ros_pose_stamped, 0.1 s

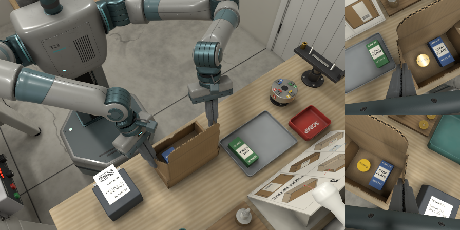R 701 38 136, 34 13 -93, 39 -92 1, 2. L 690 270 136, 35 -9 -93, -28 -96 -1, 2. Base. Camera 1053 -74 983, -47 25 -85, 52 85 -4
right_pose: {position: {x: 0.7008, y: 0.0378, z: 0.1363}, orientation: {x: -0.963, y: -0.194, z: -0.183, w: 0.032}}
right_gripper: {position: 0.0018}
left_pose: {position: {x: 0.6903, y: 0.2703, z: 0.1365}, orientation: {x: 0.973, y: -0.142, z: 0.183, w: 0.021}}
left_gripper: {position: 0.0019}
base: {forward: 0.0000, left: 0.0000, turn_left: 0.000}

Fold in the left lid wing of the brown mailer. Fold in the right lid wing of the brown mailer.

right_pose: {position: {x: 0.6879, y: 0.0474, z: 0.1286}, orientation: {x: -0.963, y: -0.103, z: -0.247, w: 0.014}}
right_gripper: {position: 0.0000}
left_pose: {position: {x: 0.6794, y: 0.2594, z: 0.1269}, orientation: {x: 0.968, y: -0.053, z: 0.246, w: 0.000}}
left_gripper: {position: 0.0000}
base: {forward: -0.0001, left: 0.0001, turn_left: 0.000}
